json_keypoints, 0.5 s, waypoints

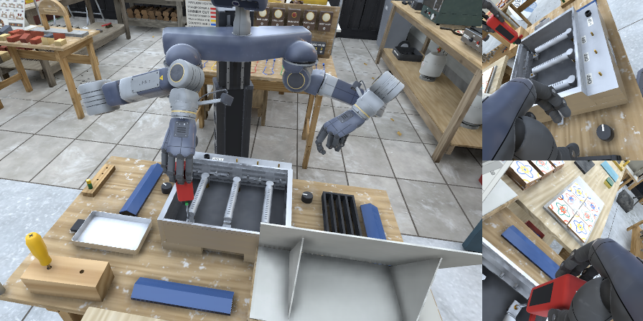R 506 -226 267, -3 -3 -100, 98 -22 -2, 38, tips 10 19 124, 21 70 126, 4 73 125, -14 76 121, -28 68 109. L 400 222 223, 0 0 -100, 0 100 0, 35, tips 15 -22 124, 24 -72 125, 6 -72 125, -10 -40 66, -21 -39 59. Base. Camera 1106 -227 761, -77 18 -61, 20 98 4
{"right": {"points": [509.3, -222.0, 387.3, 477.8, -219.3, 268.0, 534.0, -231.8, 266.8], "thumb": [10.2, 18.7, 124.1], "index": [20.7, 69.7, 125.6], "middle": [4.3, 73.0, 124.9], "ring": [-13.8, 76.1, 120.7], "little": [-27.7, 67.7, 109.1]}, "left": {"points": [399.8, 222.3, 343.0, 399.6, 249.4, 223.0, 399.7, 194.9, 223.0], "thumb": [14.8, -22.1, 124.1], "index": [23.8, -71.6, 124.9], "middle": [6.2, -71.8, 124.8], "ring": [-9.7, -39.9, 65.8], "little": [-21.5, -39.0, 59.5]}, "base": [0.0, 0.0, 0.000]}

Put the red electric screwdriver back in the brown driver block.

{"right": {"points": [504.3, -220.8, 386.9, 481.6, -226.0, 267.3, 524.2, -224.4, 266.7], "thumb": [19.3, 28.4, 123.3], "index": [19.8, 66.2, 124.2], "middle": [3.3, 68.0, 123.9], "ring": [-12.0, 74.5, 121.8], "little": [-27.6, 68.4, 109.0]}, "left": {"points": [399.5, 222.2, 342.8, 399.3, 249.3, 222.7, 399.4, 194.6, 222.8], "thumb": [14.9, -22.7, 124.1], "index": [23.8, -71.6, 124.8], "middle": [6.1, -71.8, 124.8], "ring": [-9.8, -39.8, 65.8], "little": [-21.1, -39.1, 59.0]}, "base": [-0.3, 0.0, 0.000]}
